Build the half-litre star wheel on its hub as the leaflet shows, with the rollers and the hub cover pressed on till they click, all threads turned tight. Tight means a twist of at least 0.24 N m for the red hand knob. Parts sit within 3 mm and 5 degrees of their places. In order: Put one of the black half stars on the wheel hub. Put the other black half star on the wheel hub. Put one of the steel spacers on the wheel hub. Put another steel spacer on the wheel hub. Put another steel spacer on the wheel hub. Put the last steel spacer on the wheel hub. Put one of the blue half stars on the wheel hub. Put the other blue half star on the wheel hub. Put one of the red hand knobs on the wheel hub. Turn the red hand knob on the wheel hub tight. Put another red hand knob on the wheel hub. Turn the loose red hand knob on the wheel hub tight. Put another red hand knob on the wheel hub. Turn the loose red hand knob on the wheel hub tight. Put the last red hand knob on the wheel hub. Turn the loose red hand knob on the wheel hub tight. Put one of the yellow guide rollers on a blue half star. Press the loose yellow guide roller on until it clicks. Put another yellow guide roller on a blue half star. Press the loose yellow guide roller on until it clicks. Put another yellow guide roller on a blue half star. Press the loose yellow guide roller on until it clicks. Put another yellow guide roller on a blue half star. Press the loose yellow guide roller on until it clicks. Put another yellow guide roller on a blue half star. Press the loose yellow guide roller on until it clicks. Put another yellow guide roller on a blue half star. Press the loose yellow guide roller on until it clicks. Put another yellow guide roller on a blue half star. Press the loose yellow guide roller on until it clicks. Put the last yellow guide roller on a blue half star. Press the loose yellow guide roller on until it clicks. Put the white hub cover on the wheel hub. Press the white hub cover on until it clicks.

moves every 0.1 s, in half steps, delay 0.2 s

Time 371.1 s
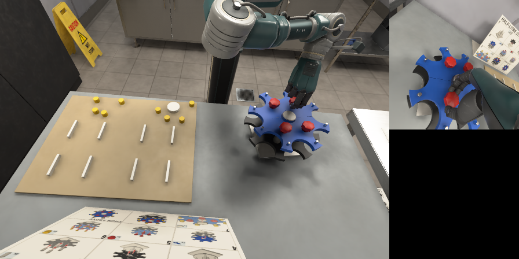C554 R590614366505600508457509410027t514524624i524565625m506566625r490542556l478542551e523550359

hold
R499500504500496500500t501513497i499495499m500493497
R499498504500490500500t500505499i500498499m500497499
R499498502500468500500t500499500i500501500m500501500
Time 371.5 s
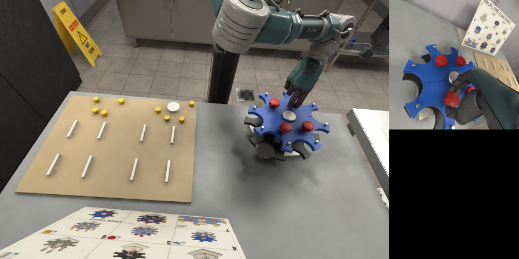C554 R590613366506600507440509421027t514524624i524565625m506566625r490542556l478542551e527547359

R502500501500444500500t499499500i500501500m500501500e474470494
R502500501500416500500t499498500i500502500m500502500
R504500501502394501500t499498500i500502500m500503500e434456494
R502500501499382502500t499496500i500504500m500504500e422454498
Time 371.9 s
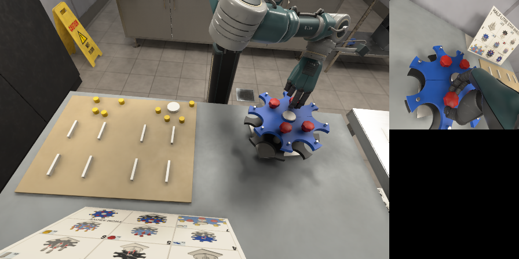C554 R590613366504600508458509410030t515522624i524567625m506567625r490542556l478542551e524544358

R504498501500380500500t500498500i500504500m500504500r500499502l500499501
R504498501500380500500t501500500i500504500m500503500r500499504l500499503e420456508
R503498503500382500500l500498506
R503498503500390500500r500499506l500500504
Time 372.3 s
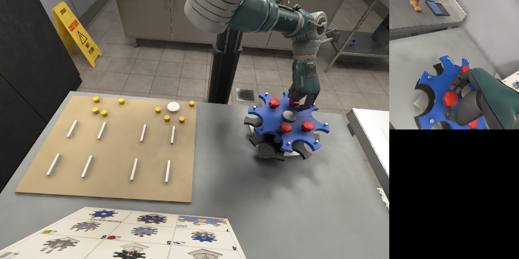C554 R590614366497600509534509407038t514519624i524571625m506572625r490542556l478542551e510536358

R505500504502398501500t500501500l500500502e479444509
R505498504503412499500r500499505l500500502e512424509
R506496502501432498500r500500502e529422509
R504498501501446498500r500500502
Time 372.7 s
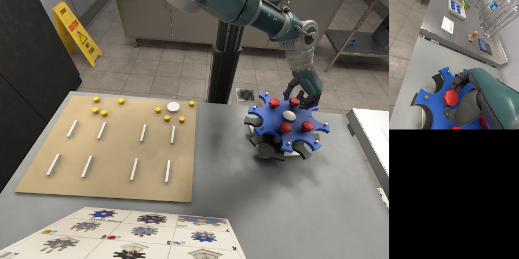C554 R590614366491599504591510459038t515520624i524573625m506573625r490541563l478540556e500526360

R502500501500452500500l501499502e514482503
R502498501500452500500l501499502e481536495
R502498505500446500500e455592489
R502500507501434498500e459620491
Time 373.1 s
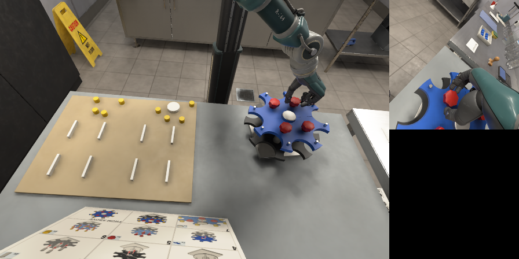C554 R591613366491600500600509501038t515520624i524573625m506573625r490540566l478540558e506514361

R500500506502428501500
R502500507500420500500
R504498506500402500500e529594498
R500500504500388500500
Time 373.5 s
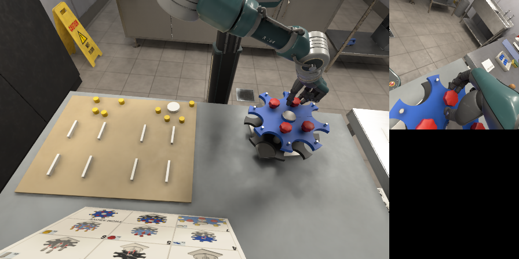C554 R590613366492600497590509542038t515520624i524573625m506573625r490540566l479539559e499533359

R497502503500382500500
R499498504499380502500e588504495
R500500504499380502500
R499498502497382501500e585484501
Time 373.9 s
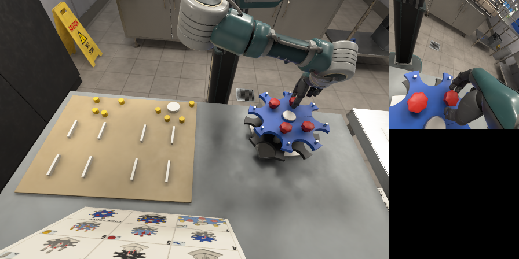C554 R590613366497600492537508592038t515520624i524573625m506573625r490540566l479539559e509547359

R497500501497388501500e580474503
R498498499497410503500
R500500500499450502500
hold
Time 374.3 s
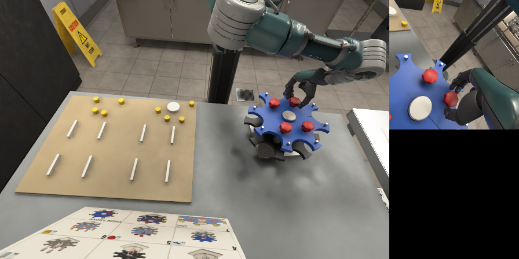C554 R590613366505600493457509590038t515520624i524573625m506573625r490540566l479539559e525544358

hold
hold
Rt500504500i500497500m500496500
R499498502497500501500t500505500i500496500m500495500
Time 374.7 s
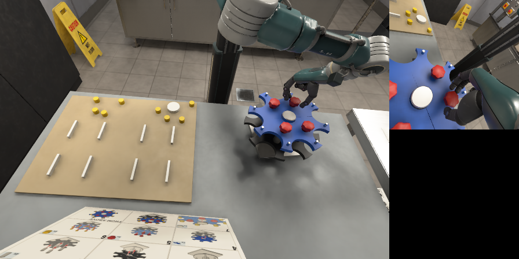C554 R590613366506600494438508578038t515520624i524573625m506573625r490540566l479539559e529543359

Rm500495500
R499500502500502500500t500499500i500496500m500495500
Ri500496500m499500500
R501500503500508500500m500501500
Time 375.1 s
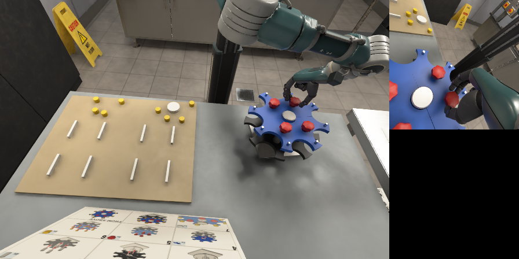C554 R590613366505600493438509578031t515523624i524570625m506569625r490540566l479539559e529543359

R501500503498524499500i500496500e488498498
R503500503498548499500t500504499i499499500m500497499
R503500503500576500500t501510498i499497499m500494498r500500498l500500498e456508496
R505500504501598498500t501512498i499496499m500493498r500500497l501500497
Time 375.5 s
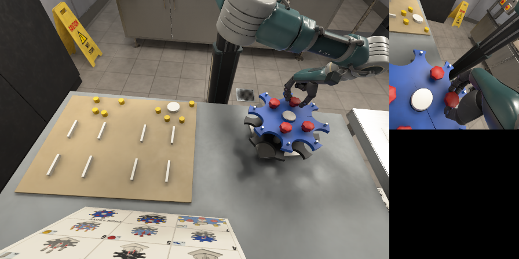C554 R590613366505600493445509583031t515522624i524567625m506570626r490540566l479539559e528543359

R504500501501610498500t501513497i499494498m500493498e422504498
R504500501500614500500t501514497i499492498m500492498r500500497l501501497
R504500500500614500500t501515497m499491497r500500497
R504500500498612499500t502517496i498491498m499489497l500500498e422486507
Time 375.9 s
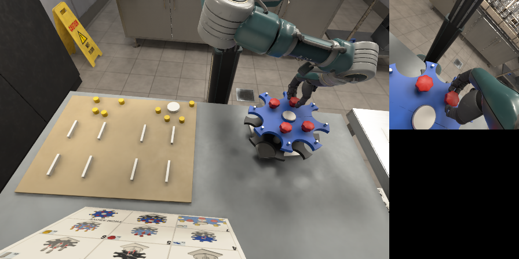C554 R590613366499600491505509599028t515525624i524567625m507569625r490540563l479539557e516544358

R505500498498610499500t502519495i498489497m499488496r500500497l500500498
R505502498498606499500t502520494l500500498
R503502497499590497500r499500497l500501498
R501502496498574499500r499501498
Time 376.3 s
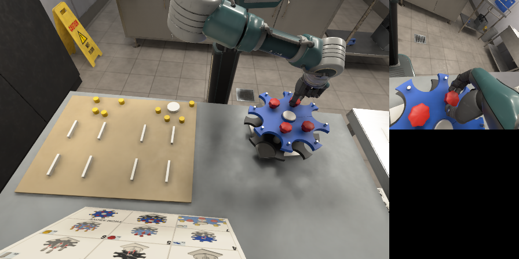C554 R590613367492600495575509565027t516526624i524567625m506568625r491540560l479540554e501541359

R502502494497564501500e530380501
R502502494497560501500t500520494r500501499l500501499
R500502496497558501500
R499502497498558499500
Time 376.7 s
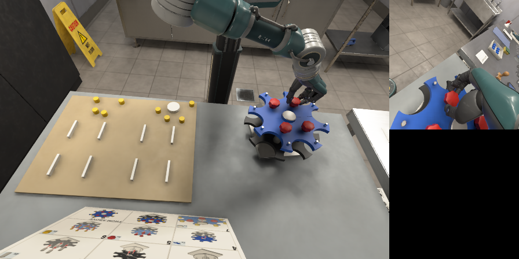C554 R590613367491600500599508514026t516525624i524566625m506567625r490541558l479541552e498529360

R498502495497560501500m500491497r500501499
R500502496497568501500
R500502496497584501500
R500502496497600501500e529552492
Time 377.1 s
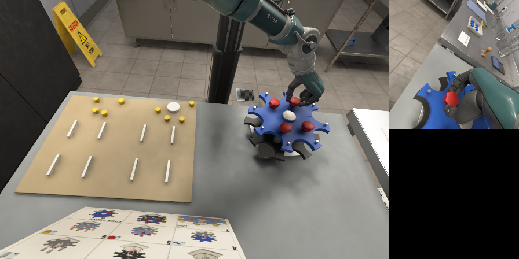C554 R591613367492600504596509474026t516525624i524566625m506567625r490541557l478541551e499524360

R500502496497610501500
R499502497497614501500e570540491
R497500497497614501500
R498500499499612504500t499521493i498491497r500501499e582540497
